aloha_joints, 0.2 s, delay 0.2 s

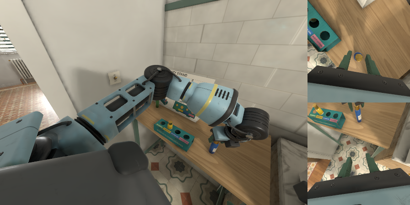R joints 88 20 -61 137 51 -101 51, 388 7 130, 41 42 -81, 70 -71 -1, 42. L joints 131 22 -111 91 -100 87 -60, 585 158 85, 27 33 -91, 78 -63 0, 42. Torso joints 395. Base. Head 55 32. Camera 170 73 482, 49 69 -53, 82 -58 0
[2.286, 0.376, -1.931, 1.589, -1.742, 1.512, -1.039, 0.38, 1.540, 0.349, -1.064, 2.386, 0.882, -1.760, 0.890, 0.38, 0.395, 0.000, 0.000, 0.000, 0.953, 0.553]

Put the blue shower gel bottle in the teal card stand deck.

[2.247, 0.368, -1.948, 1.584, -1.776, 1.484, -1.019, 0.38, 1.540, 0.349, -1.064, 2.386, 0.882, -1.760, 0.890, 0.38, 0.396, 0.000, 0.000, 0.000, 0.950, 0.553]
